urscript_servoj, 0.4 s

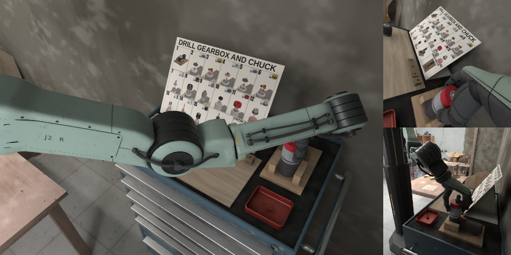R joints 37 56 41 36 -90 -78, 712 -327 116, 0 0 -100, 73 69 0, 48, tips 20 22 149, 31 89 150, 8 89 150, -13 52 68. Torso joints 780. Base. Camera 130 -502 711, 53 52 -67, 67 -74 -5
servoj([0.6515, 0.9766, 0.7229, 0.6341, -1.5788, -1.3637])
rq_move(148)
set_thumb([0.020, 0.022, 0.149])
set_index([0.031, 0.089, 0.150])
set_middle([0.008, 0.089, 0.150])
set_ring([-0.013, 0.052, 0.068])
set_torso([0.780])
set_base([0.000, 0.000, 0.0000])

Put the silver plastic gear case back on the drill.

servoj([0.6400, 0.8102, 1.0533, 0.5473, -1.5140, -0.9755])
rq_move(181)
set_thumb([0.021, 0.044, 0.145])
set_index([0.030, 0.079, 0.148])
set_middle([0.008, 0.078, 0.147])
set_base([0.000, 0.000, -0.0002])
